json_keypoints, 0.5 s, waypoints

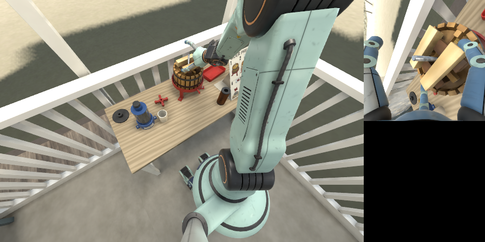R 542 -216 259, 82 1 -58, -58 0 -82, 142, tips 0 -88 143, 66 37 146, -67 38 146. Base. Camera 28 175 714, 39 -25 -89, -54 -84 0
{"arm": {"points": [444.5, -217.3, 328.2, 589.3, -216.1, 324.8, 495.5, -215.6, 192.6], "thumb": [0.0, -87.5, 143.2], "index": [65.9, 37.3, 146.4], "middle": [-67.3, 37.6, 146.1]}, "base": [0.0, 0.0, 0.000]}

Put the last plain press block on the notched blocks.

{"arm": {"points": [447.1, -217.3, 328.2, 591.8, -216.2, 323.0, 496.3, -215.6, 192.0], "thumb": [0.0, -90.5, 142.2], "index": [69.1, 38.9, 147.0], "middle": [-70.3, 39.4, 146.6]}, "base": [0.1, -0.2, 0.000]}
